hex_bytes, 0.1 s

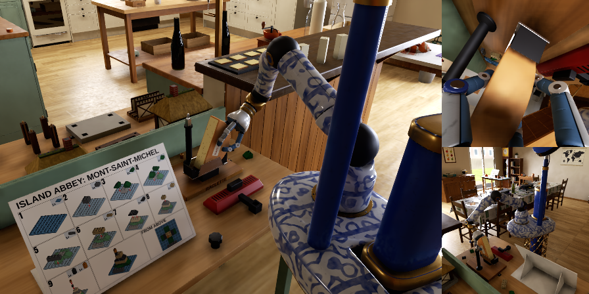R 12 653 1127, -61 58 -54, 66 -1 -75, 45, tips 0 -47 147, 20 13 145, -18 13 145. Base. Camera 1573, 1 51 86, 100 -2 0

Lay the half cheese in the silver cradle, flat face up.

7F98027FD7F4807806C6180079A80C81683780D7F283680D800800800
